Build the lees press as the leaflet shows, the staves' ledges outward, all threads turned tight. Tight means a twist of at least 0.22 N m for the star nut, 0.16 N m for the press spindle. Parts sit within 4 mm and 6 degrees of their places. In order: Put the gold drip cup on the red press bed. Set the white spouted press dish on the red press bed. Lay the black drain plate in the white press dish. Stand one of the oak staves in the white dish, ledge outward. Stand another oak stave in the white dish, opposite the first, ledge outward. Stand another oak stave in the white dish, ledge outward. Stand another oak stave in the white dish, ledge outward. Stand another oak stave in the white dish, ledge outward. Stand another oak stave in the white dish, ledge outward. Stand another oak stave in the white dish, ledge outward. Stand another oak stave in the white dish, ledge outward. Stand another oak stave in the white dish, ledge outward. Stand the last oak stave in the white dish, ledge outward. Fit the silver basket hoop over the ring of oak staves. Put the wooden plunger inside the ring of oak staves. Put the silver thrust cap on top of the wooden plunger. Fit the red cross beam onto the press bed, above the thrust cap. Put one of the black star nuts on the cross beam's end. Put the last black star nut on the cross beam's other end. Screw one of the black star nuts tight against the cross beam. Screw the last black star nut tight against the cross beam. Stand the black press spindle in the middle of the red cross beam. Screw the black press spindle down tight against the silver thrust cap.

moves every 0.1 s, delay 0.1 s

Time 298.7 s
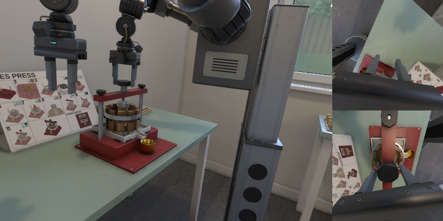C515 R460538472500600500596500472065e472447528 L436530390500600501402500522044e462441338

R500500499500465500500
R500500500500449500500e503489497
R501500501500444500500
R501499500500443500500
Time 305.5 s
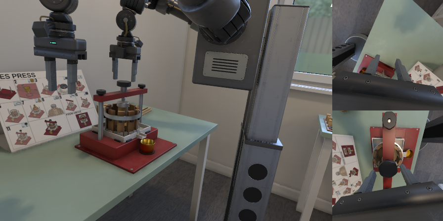C515 R460531472500600500596500472067e474441529 L436530390500600501402500522044e462441338

R499481528
R499491534
R498498539
R498501542
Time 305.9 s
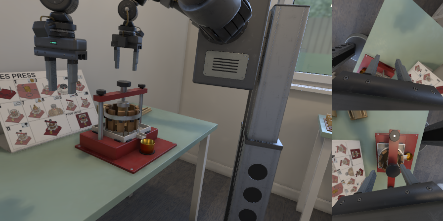C515 R459523483500600500596500472067e479432538 L437530390500600501402500522044e462441338

R498503546
R498504553e517501541
R500505559
R503505561
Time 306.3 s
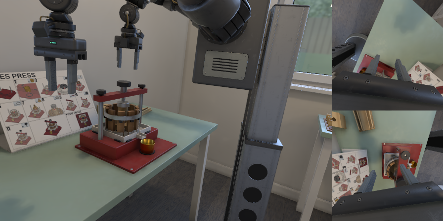C515 R458524503500600500596500472067e484433555 L436530390500600501402500522044e462441338

R509506562
R516506559e531505544
R522506556501500500500e535504542
R527505554e539505541
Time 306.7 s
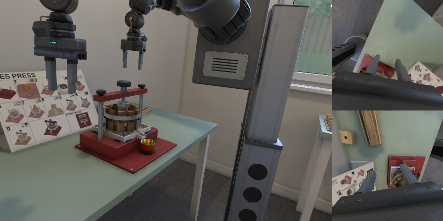C515 R460526529500600499596500472067e496436575 L436530390500600501402500522044e462441338

R531505553e542508540
R532505553e546510539
R530505550e545510533
R527505545
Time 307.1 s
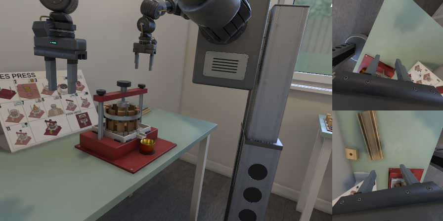C515 R472529552500600500596500472067e513439593 L436530390500600501402500522044e462441338

R521503535
R514502523
R507501511
R502500504
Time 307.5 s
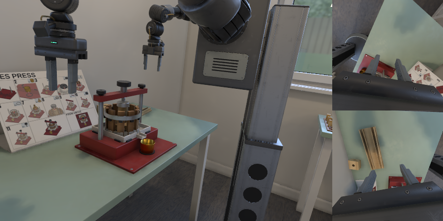C515 R481530568500600500596500472067e528444603 L437530390500600501402500522044e462441338

hold
hold
hold
hold
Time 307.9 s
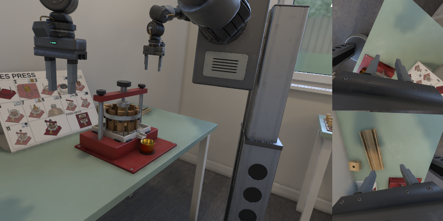C515 R481530569500600500596500472067e528444604 L436530390500600501402500522044e462441338

hold
hold
hold
hold
